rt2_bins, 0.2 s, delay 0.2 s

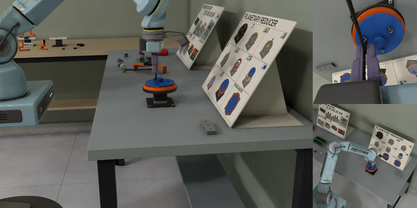R 557 -142 115, 1 0 -100, 17 98 0, 3. Camera 469 -1267 349, 8 95 -29, 100 -9 -2

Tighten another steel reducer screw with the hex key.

0 130 129 130 128 128 216 255
